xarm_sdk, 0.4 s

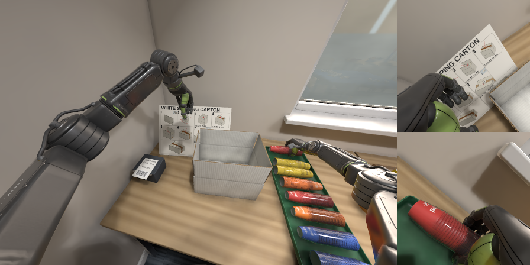R 624 -598 31, 21 -5 -98, 95 -25 21, 43, tips 15 24 124, 21 82 125, 4 82 126, -13 81 121, -28 84 109. L 614 -1 329, -18 -3 -98, -93 34 16, 46, tips 15 -16 124, 21 -77 125, 4 -77 125, -13 -78 122, -27 -80 109. Base. Head -5 38. Camera 111 -10 617, 79 -6 -62, -8 -100 0
right.set_servo_cartesian([624.1, -597.7, 31.4, 167.7, 0.0, 75.5])
right.set_gripper_position(380)
right.move_thumb(14.7, 24.0, 124.1)
right.move_index(21.4, 81.6, 125.4)
right.move_middle(3.7, 82.1, 125.6)
right.move_ring(-12.8, 80.7, 121.2)
right.move_little(-27.9, 83.7, 109.4)
left.set_servo_cartesian([614.0, -1.3, 328.9, 170.9, -5.4, -109.6])
left.set_gripper_position(404)
left.move_thumb(15.2, -16.5, 124.4)
left.move_index(20.9, -77.0, 125.2)
left.move_middle(3.8, -77.3, 125.0)
left.move_ring(-12.8, -78.3, 121.6)
left.move_little(-27.2, -80.2, 109.4)
base.move(0.0, 0.0, 0.0)
head.move(-4.7, 37.8)

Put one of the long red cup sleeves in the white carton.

right.set_servo_cartesian([621.4, -597.2, 43.0, 167.8, -0.1, 75.4])
right.set_gripper_position(238)
right.move_thumb(16.7, 32.9, 122.0)
right.move_index(20.8, 75.2, 124.7)
right.move_middle(3.7, 78.9, 125.0)
right.move_ring(-12.8, 79.1, 120.9)
right.move_little(-27.9, 83.5, 109.4)
left.set_servo_cartesian([613.9, -1.6, 328.6, 170.9, -5.4, -109.6])
left.set_gripper_position(406)
left.move_thumb(15.4, -16.3, 124.4)
left.move_index(20.9, -77.6, 125.5)
left.move_middle(3.9, -76.9, 125.7)
left.move_ring(-12.8, -78.1, 121.5)
left.move_little(-27.3, -80.1, 109.5)
head.move(-4.8, 37.8)
